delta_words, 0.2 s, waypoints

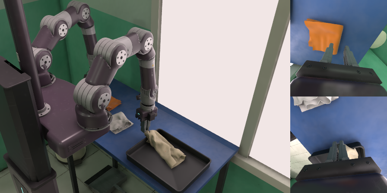R 13 981 1117, -7 99 -8, 79 10 61, 9. L -250 974 1440, 5 100 -4, -79 6 62, 35. Base. Camera 1041, 1 58 82, 100 -1 0

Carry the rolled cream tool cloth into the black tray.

R left 1 near 1 open 13 L right 0 B500500500
